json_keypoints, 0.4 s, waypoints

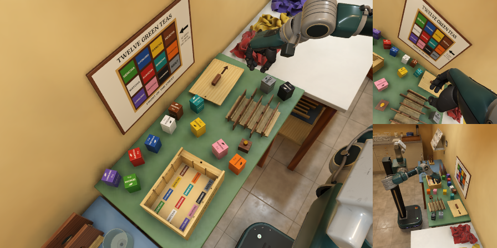R 394 -353 317, 0 1 -100, 100 -2 0, 15, tips 15 32 125, 24 62 125, 6 62 125, -10 40 66, -21 39 59. Base. Camera 220 189 887, 36 -39 -85, -82 -57 -9
{"arm": {"points": [393.7, -353.9, 436.6, 376.7, -352.2, 316.6, 411.6, -353.0, 316.7], "thumb": [14.6, 31.7, 124.5], "index": [23.8, 61.7, 125.5], "middle": [6.1, 61.5, 125.3], "ring": [-9.9, 40.0, 66.0], "little": [-21.4, 39.2, 59.3]}, "base": [0.0, 0.0, 0.000]}

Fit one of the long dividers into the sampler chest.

{"arm": {"points": [396.4, -413.6, 347.8, 382.3, -404.9, 227.7, 416.9, -410.0, 228.4], "thumb": [14.6, 31.5, 124.5], "index": [24.1, 61.7, 125.8], "middle": [6.0, 61.5, 125.8], "ring": [-10.0, 40.0, 66.1], "little": [-21.1, 39.2, 59.4]}, "base": [-0.1, -0.2, 0.000]}
